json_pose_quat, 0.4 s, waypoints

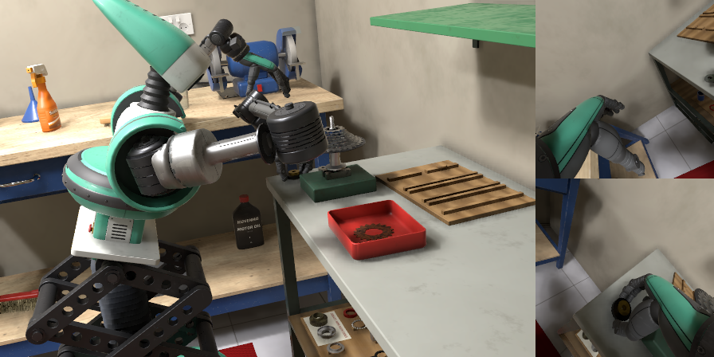R 441 26 836, 0 0 -100, 94 33 0, 40, tips 15 19 124, 24 74 125, 6 75 125, -10 40 66, -22 39 59. L 453 298 985, 0 -1 -100, -100 0 0, 96, tips 15 12 123, 21 -106 124, 4 -106 125, -13 -107 122, -28 -104 102. Base. Camera 109 -1364 1315, 18 93 -32, 97 -22 -12
{"right": {"position": [0.441, 0.026, 0.836], "rotation": [0.000, 0.577, 0.817, 0.000], "gripper": 0.040, "thumb": [0.015, 0.019, 0.124], "index": [0.024, 0.074, 0.125], "middle": [0.006, 0.075, 0.125], "ring": [-0.010, 0.040, 0.066], "little": [-0.022, 0.039, 0.059]}, "left": {"position": [0.453, 0.298, 0.985], "rotation": [0.002, 0.708, -0.707, 0.003], "gripper": 0.096, "thumb": [0.015, 0.012, 0.123], "index": [0.021, -0.106, 0.124], "middle": [0.004, -0.106, 0.125], "ring": [-0.013, -0.107, 0.122], "little": [-0.028, -0.104, 0.102]}, "base": [0.000, 0.000, 0.000]}

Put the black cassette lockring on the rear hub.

{"right": {"gripper": 0.023, "thumb": [0.015, 0.025, 0.124], "index": [0.023, 0.070, 0.125], "middle": [0.006, 0.072, 0.125], "ring": [-0.011, 0.040, 0.066]}}
